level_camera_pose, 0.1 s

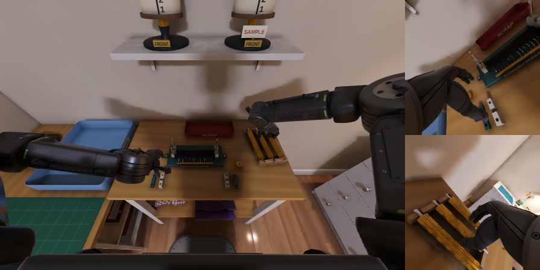R 300 498 425, 0 100 3, 97 0 23, 41, tips 12 13 104, 19 66 105, 5 66 105, -8 34 51, -18 33 47. L -172 487 262, 0 100 0, 9 0 -100, 73, tips 12 4 104, 20 -82 105, 5 -82 105, -8 -33 55, -18 -33 50. Base. Head 0 49. Camera 587, 0 75 66, 100 0 0
R575625356500600503597500523041t500500500i500500500m500500500r500500500l500500500 L457622315500600500509500400073t500500500i500500500m500500500r500500500l500500500 B500500500 E500500

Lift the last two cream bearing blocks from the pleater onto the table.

R566621354499600502591500541042t500499500r499500503l500500501 L458617319500600500509500400074m500499500 E501500
